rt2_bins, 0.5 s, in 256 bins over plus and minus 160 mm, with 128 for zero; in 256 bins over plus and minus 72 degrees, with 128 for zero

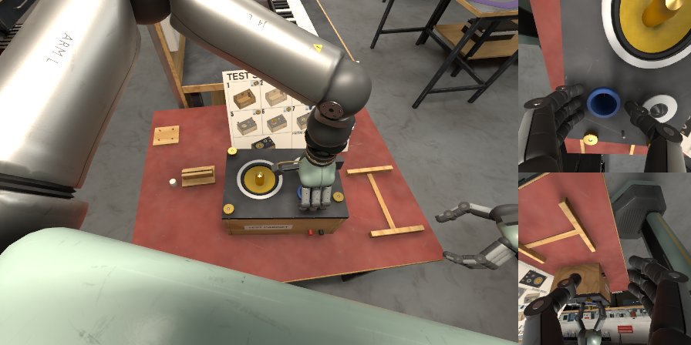R 363 -371 963, -6 57 -82, -99 -11 0, 70, tips 0 -45 145, 23 44 147, 0 43 147, -23 43 147. L 408 -45 963, -1 -2 -100, 96 29 -1, 64, tips 0 39 145, 23 -38 146, 0 -43 147, -23 -38 147. Base. Camera 121 13 1472, 52 12 -85, 23 -97 0

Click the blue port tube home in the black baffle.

0 128 128 128 128 128 128 112 128 128 128 128 128 128 128 128 128 128 128 128 129 128 131 130 128 127 127 128 128 128 128 128 128 128 132 128 128 128 128 128 128 128
